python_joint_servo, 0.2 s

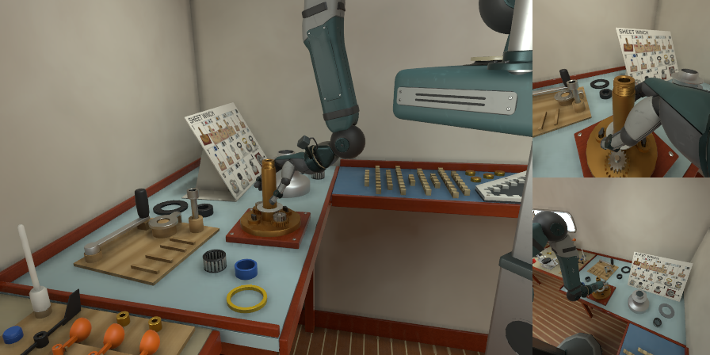R joints -31 68 127 -72 51, 443 276 107, 16 65 -74, 99 -12 11, 76, tips 14 0 124, 21 90 126, 4 92 125. Torso joints 814. Base. Camera -307 670 408, 84 -45 -30, -48 -88 -4
arm.servo_j([-0.549, 1.180, 2.209, -1.262, 0.888])
arm.gripper.move(0.076)
arm.move_thumb(0.014, 0.000, 0.124)
arm.move_index(0.021, 0.090, 0.126)
arm.move_middle(0.004, 0.092, 0.125)
torso.move(0.814)
base.move(0.000, 0.000, 0.000)

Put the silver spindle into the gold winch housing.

arm.servo_j([-0.577, 1.024, 2.264, -1.152, 0.824])
arm.gripper.move(0.052)
arm.move_thumb(0.015, 0.014, 0.124)
arm.move_index(0.021, 0.079, 0.126)
arm.move_middle(0.004, 0.080, 0.125)
